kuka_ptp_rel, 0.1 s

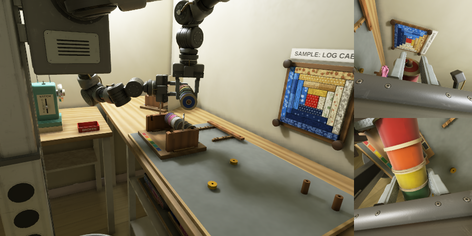R joints 105 14 -110 119 -69 4 -47, 430 -101 1031, 0 0 -100, 87 -50 0, 57. L joints 17 20 -73 121 44 -27 -84, 483 -8 1039, 86 -50 0, 1 2 100, 30. Torso joints 829. Base. Camera -32 -771 1206, 51 80 -31, 85 -52 4

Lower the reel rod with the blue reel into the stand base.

R: PTP_REL {A1 0.04, A2 -0.06, A3 0.04, A4 0.14, A5 -0.03, A6 -0.03, A7 0.19}
R: GRIP(47.3)
L: PTP_REL {A1 -1.90, A2 1.32, A3 -0.24, A4 2.90, A5 1.02, A6 -0.09, A7 -2.31}
